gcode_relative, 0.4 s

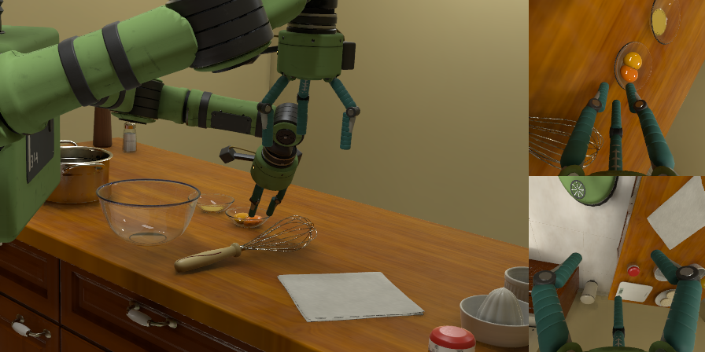R 464 33 1208, 0 0 -100, 0 100 0, 102. L 433 588 961, -17 52 -84, -27 79 55, 30. Camera 362 -1074 1433, 4 97 -24, 100 -3 5

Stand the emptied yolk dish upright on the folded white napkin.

T1 G91 G1 X0.0 Y0.0 Z0.0 A0.0 B0.0 C0.0 S102.0
T2 G91 G1 X-4.3 Y15.8 Z-25.1 A-0.7 B-0.1 C0.1 S30.0
